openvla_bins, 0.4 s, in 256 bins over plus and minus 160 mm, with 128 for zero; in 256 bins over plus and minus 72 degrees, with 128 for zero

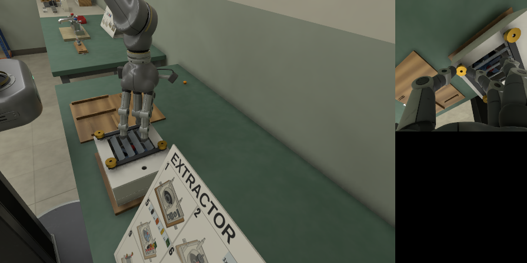R -165 -48 677, -6 81 59, -14 58 -80, 21, tips 0 -23 176, 30 95 176, 0 22 178, -30 95 177. Base. Camera 511, 5 -78 -63

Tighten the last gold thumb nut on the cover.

128 128 128 124 194 181 10 128 127 128 128 128 128 128 129 128 128 128 128 128 128 128
